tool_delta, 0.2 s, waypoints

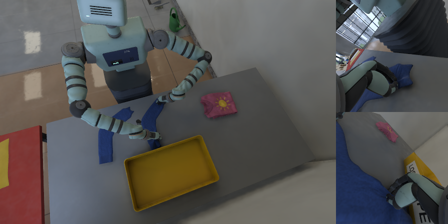R -41 988 235, 0 100 1, 100 0 -3, 2, tips 13 35 100, 17 48 103, 3 52 102. L 3 987 481, 0 100 0, 100 0 -6, 3, tips 14 -35 100, 17 -49 102, 3 -54 103. Base. Camera 998, 4 92 39, 100 -4 0

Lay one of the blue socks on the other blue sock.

R500498500500500500498t502511495i500490496m500496500 L501497500500500500497t501488495i500509497m500506498 B500500500
